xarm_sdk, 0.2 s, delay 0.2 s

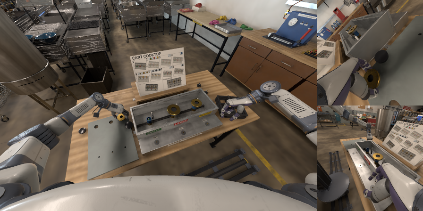R 441 -389 1012, -44 23 -87, 46 89 0, 17, tips 15 24 124, 15 70 125, 6 43 74, -10 40 66, -21 39 59. L 552 283 839, 0 0 -100, -8 100 0, 58, tips 15 -11 124, 24 -84 126, 6 -84 125, -10 -40 63, -21 -39 57. Base. Head 0 52. Camera 125 0 1525, 62 0 -79, 0 -100 0
right.set_servo_cartesian([441.4, -389.2, 1011.7, -180.0, -29.8, 152.5])
right.set_gripper_position(153)
right.move_thumb(14.9, 24.2, 124.2)
right.move_index(15.0, 69.5, 125.2)
right.move_middle(6.2, 43.5, 73.9)
right.move_ring(-10.0, 40.4, 65.8)
right.move_little(-21.0, 39.3, 59.3)
left.set_servo_cartesian([551.5, 282.8, 839.2, 179.9, 0.0, -175.2])
left.set_gripper_position(511)
left.move_thumb(15.4, -11.5, 124.5)
left.move_index(23.8, -84.1, 125.6)
left.move_middle(6.3, -84.2, 125.3)
left.move_ring(-9.7, -40.1, 62.7)
left.move_little(-21.0, -39.3, 56.7)
base.move(0.0, 0.0, 0.0)
head.move(-0.1, 52.0)

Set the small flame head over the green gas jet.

right.set_servo_cartesian([441.5, -389.2, 1011.5, -180.0, -29.8, 152.5])
right.set_gripper_position(151)
right.move_thumb(14.7, 24.3, 124.2)
right.move_index(14.9, 68.5, 125.4)
right.move_middle(6.1, 43.6, 74.2)
right.move_ring(-10.1, 40.5, 65.8)
right.move_little(-20.7, 39.3, 59.4)
left.set_servo_cartesian([551.5, 281.9, 854.9, 179.9, 0.0, -175.2])
left.set_gripper_position(376)
left.move_thumb(15.3, -26.1, 123.3)
left.move_index(23.6, -76.5, 125.1)
left.move_middle(6.3, -74.3, 124.3)
left.move_ring(-9.7, -40.2, 59.1)
left.move_little(-20.8, -39.7, 53.9)
base.move(0.1, -0.2, 0.0)
